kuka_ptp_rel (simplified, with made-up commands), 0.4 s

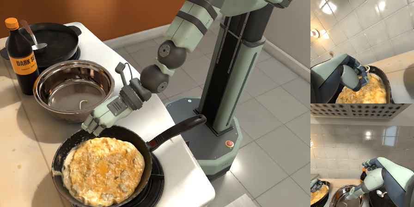R joints 144 36 69 132 53 31 40, 496 -37 391, 46 68 -57, 89 -37 28, 81, tips 13 -10 103, 18 89 104, 3 90 105, -11 90 102. L joints 116 6 -10 77 -9 26 26, 721 278 131, 50 -24 -83, -83 -41 -37, 0, tips 15 -31 90, 16 -44 91, 5 -36 57, -8 -35 51. Torso joints 736. Camera 857 721 695, -41 -56 -72, -85 52 8

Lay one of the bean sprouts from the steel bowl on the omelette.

L: PTP_REL {A1 -7.33, A2 5.30, A3 -3.30, A4 -21.56, A5 -5.28, A6 -28.44, A7 -0.60}
L: GRIP(0.1)
